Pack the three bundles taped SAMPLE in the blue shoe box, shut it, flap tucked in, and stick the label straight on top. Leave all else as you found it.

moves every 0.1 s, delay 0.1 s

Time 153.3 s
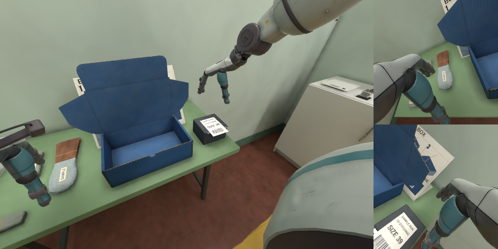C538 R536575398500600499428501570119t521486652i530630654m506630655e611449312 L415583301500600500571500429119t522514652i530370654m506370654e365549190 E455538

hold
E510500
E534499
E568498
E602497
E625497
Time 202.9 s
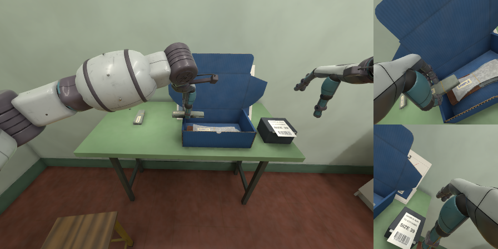C537 R621564375501597526503474597119t521486652i530630654m506630654e676545237 L512582383499600500496500400029t521466652i530418654m506416653e400549318 E502537

L553497507e549496519
L552500507e548498516
L548503506e545499513
L537508504501499499500e535502509
L524510503
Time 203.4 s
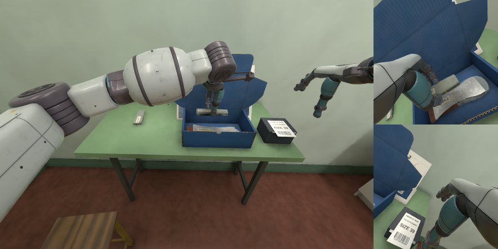C537 R621564375501597526503474597119t521486652i530630654m506630654e676545237 L538582386499600500496500400029t521466652i530418654m506416653e425547328 E502537

L511507502
hold
hold
hold
L497509500
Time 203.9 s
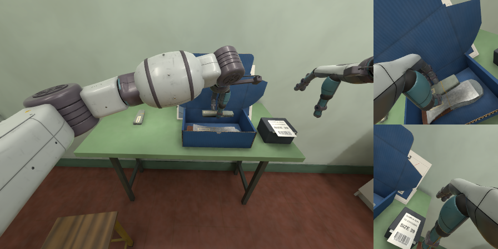C537 R621564375501597526503474597119t521486652i530630654m506630654e676545237 L542585387500600501497501400029t521466652i530418654m506416653e431549329 E502537

L494519500
L495530500
L498534500e496516497
L500533500e499514498
L501525500e499511498
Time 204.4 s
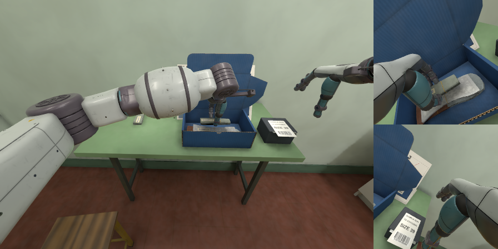C537 R621564375501597526503474597119t521486652i530630654m506630654e676545237 L541597387500600501497501400029t521466652i530418654m506416653e429555328 E502537

L501518499
L500512500t501483496i499512497m501506499
L499506500t500494499i500504499m500502500
Lt500501500i500499500m500499500
L500500500
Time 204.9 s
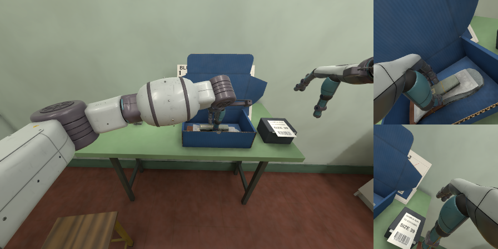C537 R621564375501597526503474597119t521486652i530630654m506630654e676545237 L541604387500600501497501400031t521468653i530417654m506416654e428559327 E502537

Li500499500
Lt500499500m500499500
Lt500501500i500498500m500497500
Lt500506500i500493500m500493500
Lt500511500i500488500m500488500
Lt501511500m500491500
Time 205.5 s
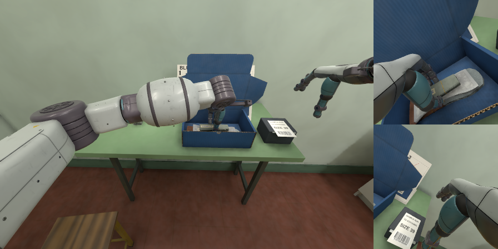C537 R621564375501597526503474597119t521486652i530630654m506630654e676545237 L541604387500600501497501400040t521472653i530412654m506411654e428559327 E502537

Lt500506500i500495500m500496500
Lt500501500
L500498500m500501500
L498490499
L495480498499500500500
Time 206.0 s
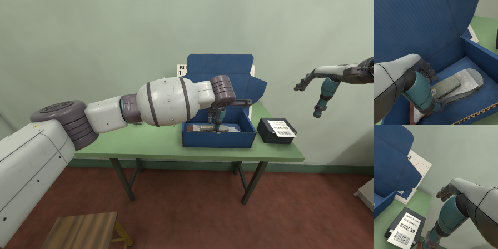C537 R621564375501597526503474597119t521486652i530630654m506630654e676545237 L541604387500600501497501400058t521481653i530403654m506403654e428559327 E502537

L487469496e489483500
L479462494498500501500t500498500i500501500m500501500e483477499
L471458493497500500500t500495500i500505500m500505500
L467458493496500500500t500492500i500508500m500508500
L463459495t500490500i500510500m500510500
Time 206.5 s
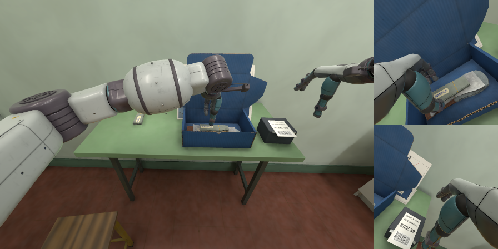C537 R621564375500597526503474597119t521486652i530630654m506630654e676545237 L533588384500600499497499400055t521479653i530404654m506404654e421551326 E502537

L462460497498500501500t500490500i500511500m500511500e471478491
L462460500t500499500i500501500m500501500e471478490
L462460503t501491498i500506499m500503499e474480490
L463461508500500500500t500501500i500501500m500502500e476483490
L464462514502500500500t500498500i500503500e478483490
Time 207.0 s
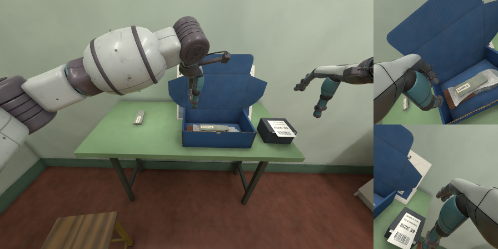C537 R621564375500597526503474597119t521486652i530630654m506630654e676545237 L514568383500600496497496400035t522469653i530415654m506414654e407541322 E502537

L466462519504500500500t500503501i500498501m500499501e482484491
L470462523504500500500t501490498i500506499m500502499e486482492
L476462528505500500500t500501500i500500501m500501500
L483464533505500500500t500501500i499500500m500501500
L495469535505500500500t500496499i500503499m500502499
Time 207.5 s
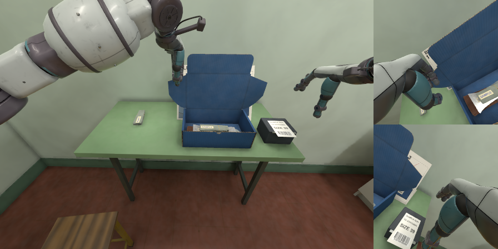C537 R622564375501597526503474597119t521486652i530630654m506630654e676545237 L498548394500600502496502400024t522463652i530420654m506418654e398533318 E502537

L508473536504500500500t499502501i500499500m500500501
L525477531504500500500t500500501i500502500m500501500
L537480525504499500500t500496500i500504500m500502500e540484515
L547483514505499500500t500500501i500499500m500499500e540485513
L552484505506500500500t500501500m500499500e539487511
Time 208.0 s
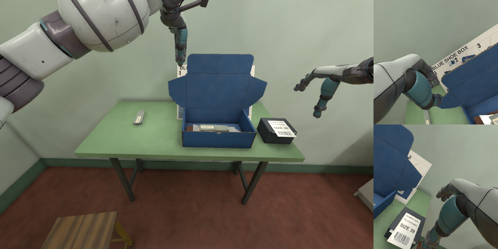C537 R622564375501597526503474597119t521486652i530630654m506630654e676545237 L504534410500600508497508400025t522465653i530421654m506419654e411525323 E502537

L554484496507500500500e538486509
L553487492507500500500e535489507
L552487493507500499500e535491506
L549489496507500499500e534491505
L539491499505500500500
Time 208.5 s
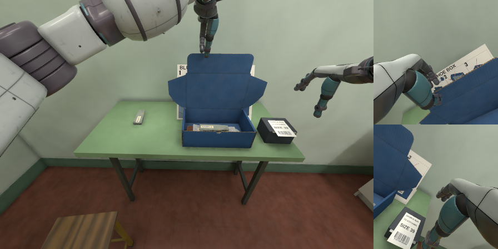C537 R621564375501597526503474597119t521486652i530630654m506630654e676545237 L530527410501598518497518402028t521466653i530418654m506418654e431519327 E502537

L527495501503500500500
L513497502
hold
L499499500501500500500
hold
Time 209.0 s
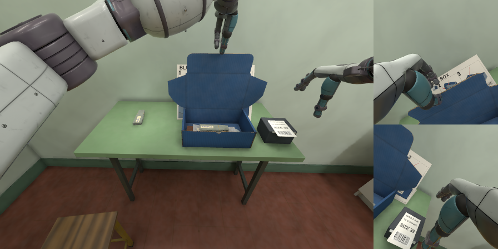C537 R621564375501597526503474597119t521486652i530630654m506630654e676545237 L542524411501597523497523403028t521466653i530418654m506418654e441516328 E502537

hold
L500509499
L500518499
L500525500
L500525500
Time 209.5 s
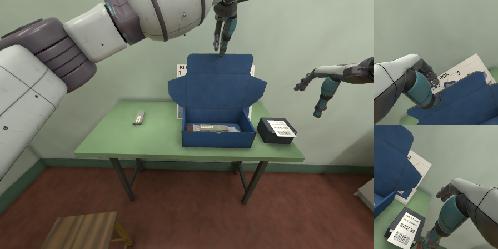C537 R621564375501597526503474597119t521486652i530630654m506630654e676545237 L542527410501597524497524403028t521466653i530418654m506418654e440518329 E502537

L500522500e495510501
L500517499t500499500i500501500m500501500e494508500
L500509500t500495500i500504500m500504500e498503500
hold
Li500504500m500505500
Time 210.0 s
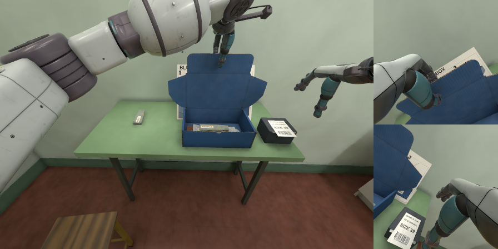C537 R621564375501597526503474597119t521486652i530630654m506630654e676545237 L542537410501597524497524403026t521465653i530419654m506419654e438524329 E502537

Lt500497500i500504500m500505500
L500500500t500497500i500504500m500505500
Lt500497500i500504500m500505500
Lt500497500i500505500m500505500
Lt500496500i500505500m500505500
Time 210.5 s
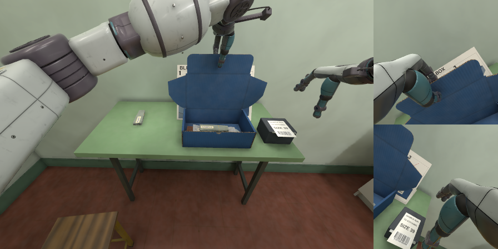C537 R621564375501597526503474597119t521486652i530630654m506630654e676545237 L542537410501597524497524403013t522459653i530426654m506427654e438524329 E502537

Li500505500m500505500
Lt500496500i500505500m500505500
Lt500496500i500505500m500505500
Li500504500m500503500
Lt500495499i500503499m500502499
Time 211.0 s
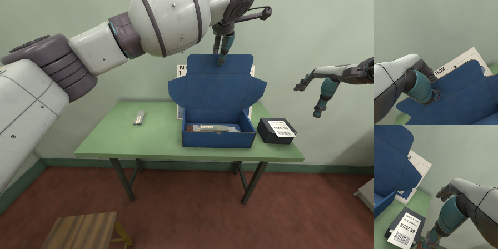C537 R621564375501597526503474597119t521486652i530630654m506630654e676545237 L542537410501597524497524403002t522455653i530433655m506433655e438524329 E502537

Lt501485495i499509496m501505497
Lt502475490i499515493m501508495
L500501500502500500500t503474489i499516493m501509495
L500503498509500500500t503473489i500517493m500510495
L499507496517500499500
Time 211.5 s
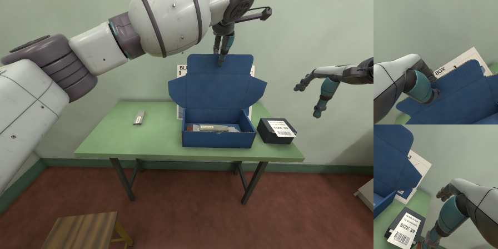C537 R621564375501597526503474597119t521486652i530630654m506630654e676545237 L542537410501597524497524403000t522452653i529435654m506434654e438524329 E502537

L499508494521500499500
L500510494520500500500e482511498
L500511493519500500500e485509498
L500512490519500500500
L500513489520500500500
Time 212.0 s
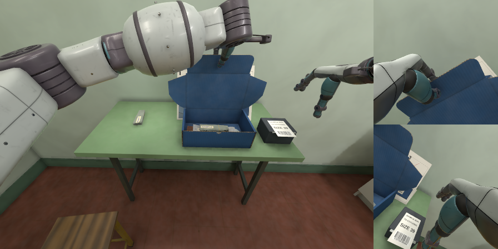C537 R621564375501597526503474597119t521486652i530630654m506630654e676545237 L542537408502584554498554416000t522452653i532434655m505434654e429528329 E502537

L500515490520499500500
L500517492520499500500e495517500
L500520492520500500500e496518500
L500522492520500500500e496519500
L500525493519500500500e499521500
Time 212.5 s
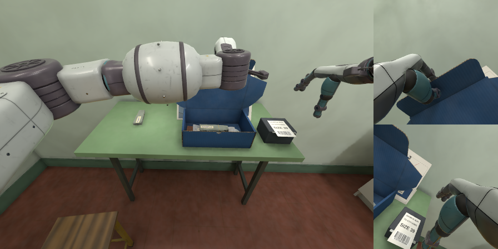C537 R621564375501597526503474597119t521486652i530630654m506630654e676545237 L542540403502560580499580440000t522451652i532434655m505433655e425535328 E502537

L500526495519500500500e500522500
L500528496519500500500e502523500
L501529498518500500500e506523501
L501528500517499500500e508521501
L501527502514500500500e508519501
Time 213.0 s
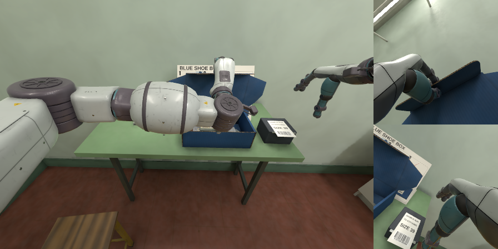C537 R621564375501597526503474597119t521486652i530630654m506630654e676545237 L542548399503529596500596471000t522451653i532434655m505434654e425545328 E502537

L501524504510500500500t502480492i497513494m501508497
L501522505505500501500t501493498i499504498m501503499
L501521507t500500499i500501500m500501500
L501521507496500500500t500501500i501502500m500502499
L501519506493500500500t500501500i500503499m500503498
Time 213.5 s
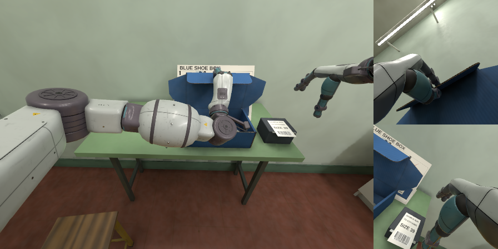C537 R621563375501597526503474596119t521486652i530630654m506630654e676545237 L542555401503511599500599489003t523452653i532429656m505429656e428551329 E502537

L500513503t500499500i500505498
L500510502t500500499i500503498m501506496
L500508502t500503499i499500497m501503496e501499500
Lt500508499i499494498m501500495
Lt499512499i499493496m501497495
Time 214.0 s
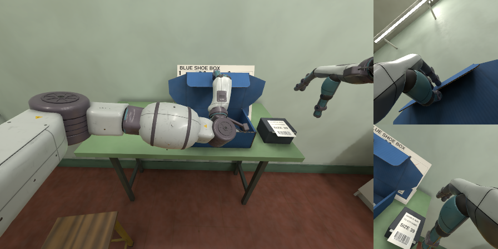C537 R621564375501597526503474597119t521486652i530630654m506630654e676545237 L542559401503516599500599484016t522458653i533423656m505421657e428553328 E502537

Lt499509500i498494497m501497496
Lt499503500i497496497
R500500501500500501500t500503501i500497501m500496500 L500500501496500500500t500498501i497499499m501502499
R499500504500500503500t500506501i500493501m500493500 L500494502492500500500i497501500m501504500
R498499506500500505500t500510501i500490501m500490500 L499488500489500500500i498502501m501505500
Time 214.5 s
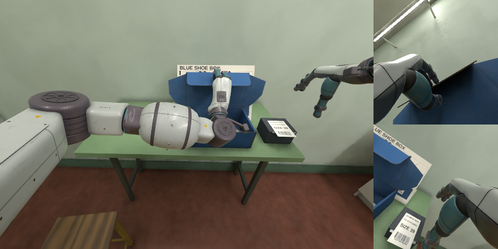C537 R621564375500597526503474597119t521487652i530629654m506630654e676545237 L542559401503518598500598482033t521467653i530415652m506414653e428553328 E502537

R498498507499500507500t500511501i500490500m500489500 L498485496489501500500i499504501m501506500e490486499
R497498508499500509500t500511500i500490500m500489500 L495484487489502501500i499503501e486483498
R496497510499500510500t500511500i500490500m500489500 L493483473490504501500m500504500e480483496
R496497511500501511500t500510500i500489500m500489500 L487484465491506500500i500502501e471486492
R496497511500501511500t500510500i500489500m500489500 L480487464492507500500i502500501e464487489
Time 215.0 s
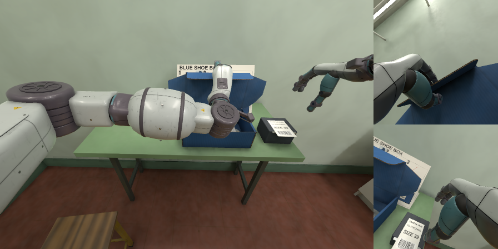C537 R619563378488596525506476597089t522503653i530613655m506613654e675546239 L540552395505535593498594465027t521466653i528418654m507419653e422545327 E502537

R496497510500500511500t500511500i500489500m500489500 L473489469492509501500m499501500e455488484
R496498510499500511500t500510500i500489500m500489500 L468494474493511501500e446490478
R496497511499500511500t500509500i500489500m500489500 L466495481495510500500e446491475
R496498511499501511500t500509500i500489500m500489500 L465495486496507498500m500500501e451495474
R496499510500501510500t500509500i500489500m500489500 L465494491493504494500m500499501e455497474
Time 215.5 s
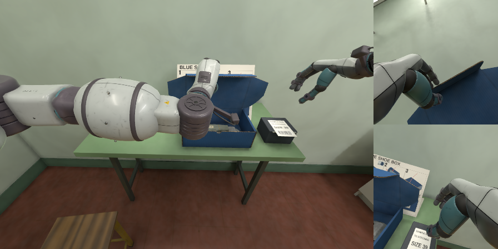C537 R617560384469592523511479597058t522518653i530596655m506596655e675547243 L527547380519546587490589455026t521466653i530418655m506420654e398539318 E502537

R497498510500501510500t500509500i500494500m500489500 L461491496490503490500m500498501e456497471
R496498510500500511500t500510500i500494500m500495500 L459491501487503488500e455497468
R496497511500500511500t500501500i500498500m500499500 L460490505486504487500m500499500e456498466
R496498511499500511500t500506498i500492498m500498499 L464493510486504486500e463496468
R496499511499500511500t500501500i500498500m500498500 L467498514486504486500
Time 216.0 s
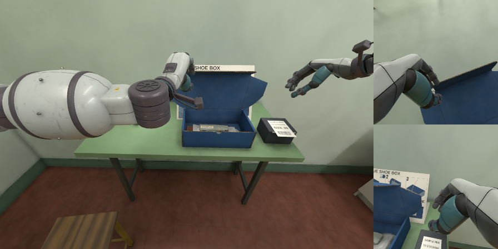C537 R614560389452585523516482597033t522530654i530584655m506584655e673549246 L509544378533557576501580440027t521466653i530418655m506418655e376538303 E502537

R497499511500501511500m500499500 L471501518486503487500
R496499510500501511500t500507499i500496500m500498500 L474505520486503487500
R496498511499501511500t500501500i500501500m500499500 L477507520486504486500
R496498511499500511500t500502500i500499500 L479509521486504486500e486500484
R496499511500500511500i500503500 L482509521486503486500
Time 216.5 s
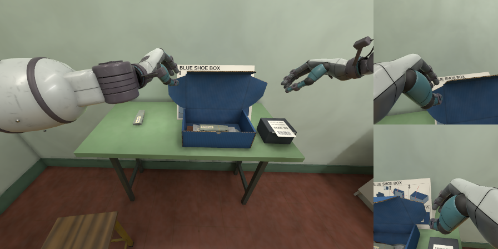C537 R611558395437574522520488597024t522535653i530579654m506582654e672552250 L495546386552563557514560421027t521466653i530418655m506418655e363540290 E502537

R496499510500500511500 L484509520486503487500
R496499510499501511500 L485509520486503487500
R495498511499501511500 L483509520486504487500
R495499511500500510500 L482509521486504486500
R495499510500500510500 L481508522487503486500
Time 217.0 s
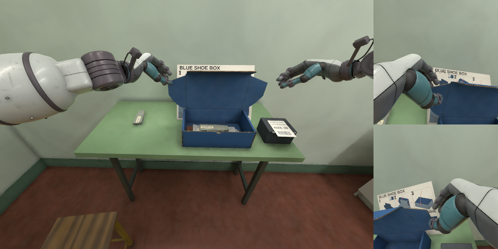C537 R608557400424561522522493597027t522534653i530582654m506582654e670556254 L487550395570561537520534408027t521466653i530418655m506418655e360539286 E502537

R496499509500501510500 L482509523487503487500e499492499
R496499507499501509500e497504505 L485511524487503488500e502488503
R496501505499500506500 L489510522488503489500
R497498504500500504500 L495508516491502491500
R498502502500500503500 L498508509494501495500
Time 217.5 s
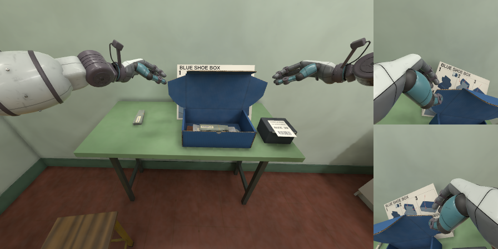C537 R605556404415549521523498597027t522534653i530582654m506582654e668559257 L480554406585549520518507402027t521466653i530418655m506418655e360536286 E502537

R500499501 L500504504
hold
hold
hold
R489506502 L509505502501500500500
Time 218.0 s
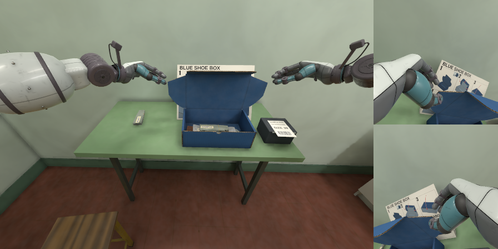C537 R605556405414547521523498597027t522534653i530582654m506582654e667560258 L480556409587547516518501402027t521466653i530418655m506418655e361536287 E502537

R480512504501500500500 L520511503
R475515506 L526515504
R477514507 L525514505e513509515
R479511505 L521511504e512507513
R483508504 L517508503e509507510
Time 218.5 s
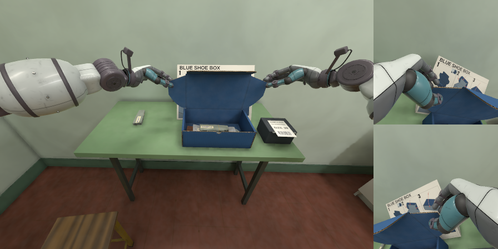C537 R596561406414546522523498597027t522534653i530582654m506582654e666562260 L489561410587546516518502402027t521466653i530418655m506418655e365539292 E502537

R490504502e498499503 L509504502e505505506
Le502503502
hold
Rt500502500i500499500m500499500 L500501499t500497500i500502500m500502500
Rt500505500i500496500m500495500 Lt500494500i500505500m500505500
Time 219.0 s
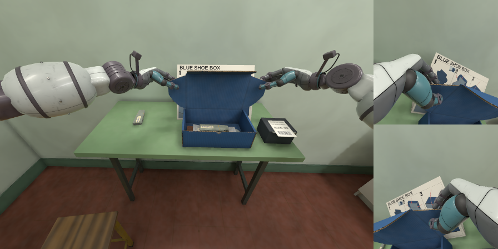C537 R592563408414546522523497597027t522534653i530582654m506582654e665562262 L493563411587546517518502402027t521466653i530418655m506418655e368541295 E502537

Lm500505500
Rt500505500i500496500m500495500 Lt500495500i500505500m500506500
Rt500504500i500496500m500495500 Lt500495500i500505500m500506500
Rt500504500i500496500m500495500 Lt500495500i500505500m500506500
Rt500504500i500496500m500495500 Lt500495500i500505500m500506500
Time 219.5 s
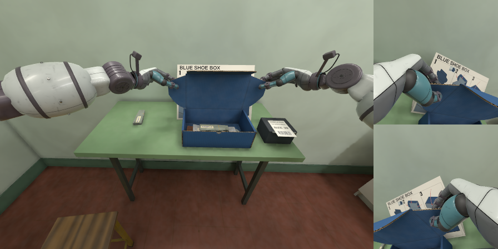C537 R592563408414546522523497597015t522540653i530577654m506575654e665562262 L493563411587546517518502402014t522459654i530425655m506426655e368541295 E502537

Rt500504500i500496500m500495500 Lt500495500i500505500m500506500
Rt499504500i500496500m500495500 Lt500500499i500505500m500506500
Rt499504500i500495500m500501500 Li500506500
Rt500504500i500495500 Lt500497499i500501500m500502499
Rt500505500i500495500 Lt501485496i500506497m500503498
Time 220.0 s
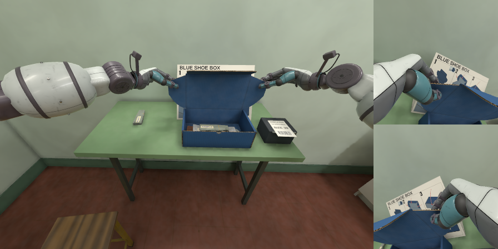C537 R592563408414546522523497597004t521546653i530571655m506569655e665562262 L493563411587546517518502402004t522456653i530432655m506433655e368541295 E502537

Rt500503500m500499500 Lt502475492i500511494m500506496
Rt501509496i500494497m500495498 Lt503470489i500515493m501510495
Rt502519492i500487494m500492497 Lt503473489
Rt503526488i499482492m500491496
R500500500500501500500 L499500500500498500500m501511494
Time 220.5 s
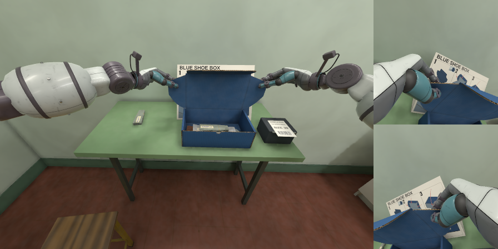C537 R592563408414546522523497597000t522550653i530568654m506570654e665562262 L493563411587546516517502402000t522451653i531435653m506432655e368541295 E502537

R500500498499508500500 L501500498499492500500
R498501496498515500500 L502500496498486500500
R497501494499519500500t503524490 L502500494499482500500
R497502493500519500500 L503500494500481500500e507519505
R496502492500519500500 L504500493500480499500e510515508
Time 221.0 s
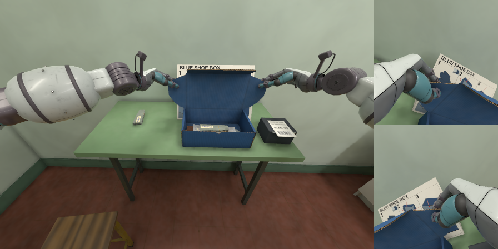C537 R591563407419547535539499592000t521551652i529567654m505570654e668558258 L494563410583547530533501406000t522451653i531435654m507432655e369548296 E502537

R495502491499519500500 L506500491500480499500e513512511
R494502489500520501500m501490496 L506501489500480500500e515510513
R493502489500520501500 L507500488500480500500e521509517
R491503488500520500500 L509500486500480500500e525506520
R490502487500520500500 L511501485500480500500t504476490m500514493e528505522
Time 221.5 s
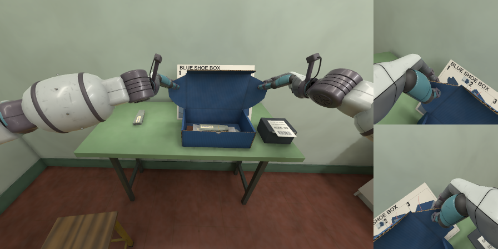C537 R590563403435546560568499574000t520551652i529567654m505571655e668561255 L495563406569546556563500422000t521451652i531434654m507430655e375554301 E502537

R487502486500520500500 L513501485500480500500e533504525
R484502487500520501500 L516501485500480500500e538504527
R481502489499520501500 L519501487499480500500e544503529
R480502491499518500500 L521500488499481500500e547502528
R480502494499516500500 L521501491499484500500
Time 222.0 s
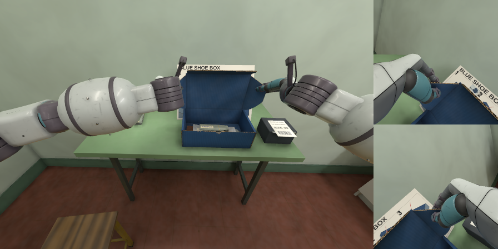C537 R585563396459545579589499546000t521551652i529567654m506570654e663568264 L499563400546546576586500449000t522451653i531434654m506432655e391556312 E502537

R480502497500514500500 L520501494500486501500
R482503497500510500500 L518502494500490501500i498516493m501510495
R485505496501507500500e487506517 L515504493501493500500
R490510490504504500500i500482492m501494497 L511508488504497500500
R493516484506501500500 L508514482507499500500e506525498
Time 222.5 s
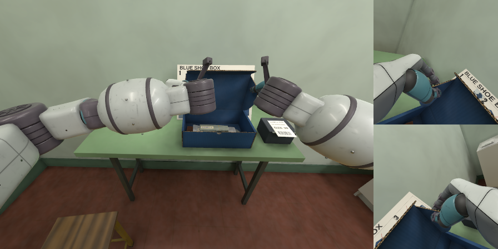C537 R578563394477544587597499526000t522550652i529568654m506567653e653573277 L506564396528545585595500469000t523451653i531433654m506435654e408558321 E502537

R496523479508499499500 L505521477509501501500e503540492
R497528478510499499500 L505526476510501501500e501551487
R497532479510499499500 L504531477510502500500t502474489m500507496e500555483
R497535482510499500500e502530476 L504534480510502500500e500556480
R497535486509499500500e497539475 L504536484510502501500e500551479
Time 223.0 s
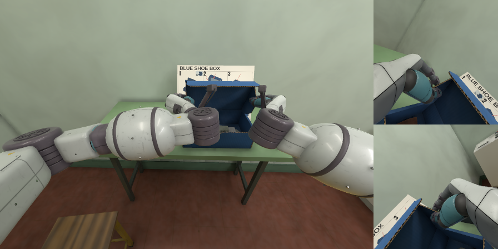C537 R577571383479529593597494523000t522550653i528568654m507567653e656579269 L506571386526529592596504471000t524452653i532433654m506435653e410577317 E502537

R498533489509499500500e494539476 L504534487509501501500e501544479
R498528492507499499500e494532479 L503529490506501500500e501538480
R498523493t501525489m500496498e494528482 L502525493503501500500t499474489i497516493e501534480
R498518496e494522486 L502520496e502528483
R498515498t500522491i501484493m500497498e495517490 L502518498t499478491i498514494m500507497e502521487
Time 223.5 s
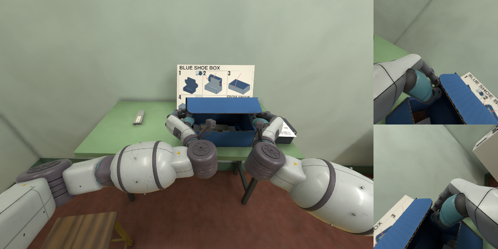C537 R576584376479516597597491522000t522550653i528568654m507566653e654596257 L506584379526516595596508472000t525451653i531433654m506435653e409599307 E502537

R499509500t500509497i501493498m500499499e497509495 L502512500t500491497i500506498m500503499e501512492
Rt501500500i499500500m501500500 Lt501500500i502500500m500500499
Rt500499500i499500500m500501500 Lt501501500i501500500m501500499
Rt500499500i499500500 Lt500501500i501499500m500499500
Ri500500499m500501500 L502503501m500499500
